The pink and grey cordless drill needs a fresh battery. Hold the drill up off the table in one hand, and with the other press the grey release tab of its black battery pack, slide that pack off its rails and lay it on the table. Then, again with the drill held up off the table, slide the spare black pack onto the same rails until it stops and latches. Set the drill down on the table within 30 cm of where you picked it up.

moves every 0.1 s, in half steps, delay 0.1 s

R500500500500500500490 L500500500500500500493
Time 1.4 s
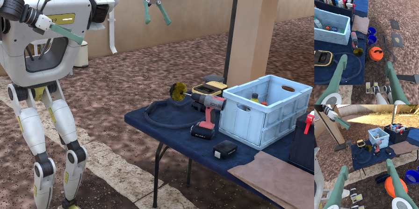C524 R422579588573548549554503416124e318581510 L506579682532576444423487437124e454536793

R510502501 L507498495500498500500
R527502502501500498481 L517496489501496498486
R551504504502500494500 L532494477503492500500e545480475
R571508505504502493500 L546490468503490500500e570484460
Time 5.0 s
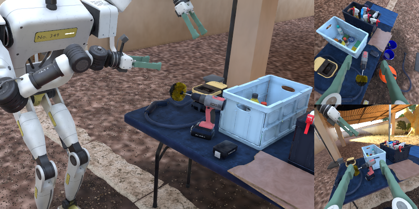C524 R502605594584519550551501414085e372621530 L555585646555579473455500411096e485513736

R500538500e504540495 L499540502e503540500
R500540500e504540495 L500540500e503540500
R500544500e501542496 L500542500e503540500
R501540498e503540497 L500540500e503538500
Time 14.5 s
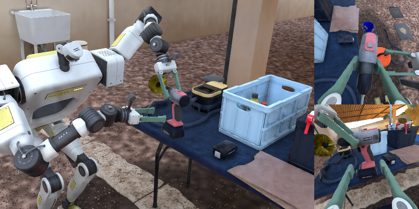C524 R510667599584519550551500414085e387687525 L526651617530579446413500451052e493580733

R543508521494498498500
R558508528493500496500
R559508532493500496500
R554508530493500496500
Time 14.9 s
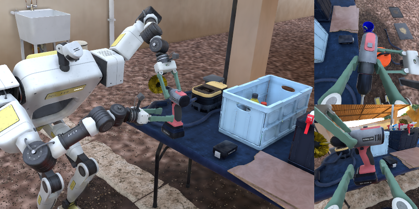C524 R521669604584520551552495415085e394685530 L526651617530579446413500451052e493580733

R543508523
R534506518
R527504518
R522504514
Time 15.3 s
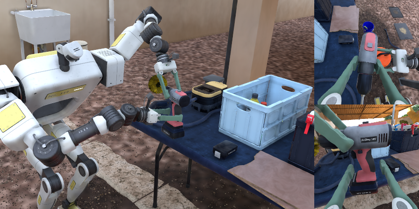C524 R530671609584521550553492415085e401682537 L526651617530579446413500451052e493580733

R517502511
R510502506
R503500505
hold
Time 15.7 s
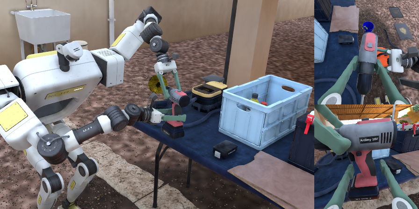C524 R533672611584520550552492415085e404681540 L526651617530579446413500451052e493580733

hold
R497500500498500499460
R498498499498500499460
R498498499500500500460
R499498502500500500460
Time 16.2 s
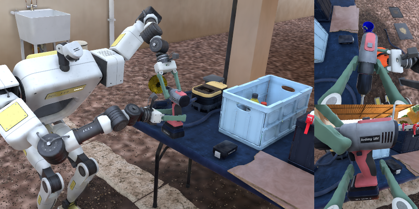C524 R533672611584520550552491415082e404681540 L526651617530579446413500451052e493580733

R499498502500500500460
R499498502500500500460
R497496503500500500460
R496498502500500500490
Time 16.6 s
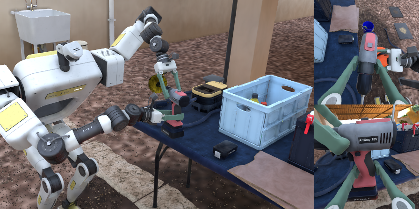C524 R534672611584521550552492415044e404681540 L526651617529579446413499451052e493580733

R496498502500500500490
R497498503500500500490
R497498503
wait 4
L498498499498500499537
hold
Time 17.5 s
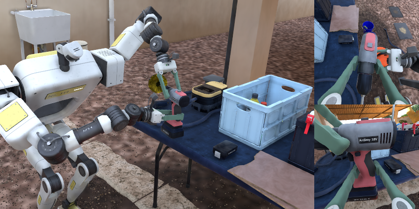C524 R534672611584521550552492415043e404681540 L526651617529579446413499452052e493580733

hold
hold
hold
R497484500503500500500
